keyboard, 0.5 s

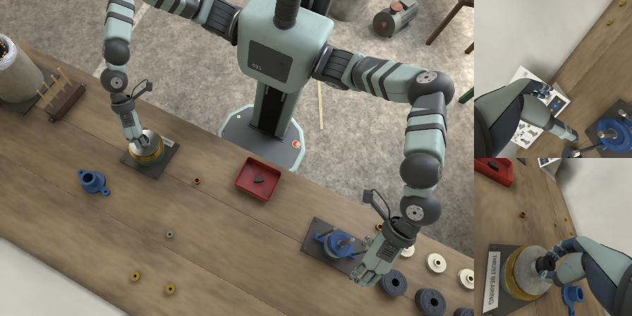R -273 877 423, 0 100 0, 27 0 -96, 24, tips 12 21 104, 20 58 106, 5 57 105, -8 35 48. L 314 749 58, 1 100 0, 47 -1 88, 81, tips 13 10 103, 18 -89 104, 3 -89 105, -11 -90 102. Base. Camera 994, 3 92 38, 100 -3 0

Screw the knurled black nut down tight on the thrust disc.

R> d1 f2 e59 l1 x16 thumb -1 5 -1 index -1 -1 0 middle 0 -1 0 ring 0 1 -1
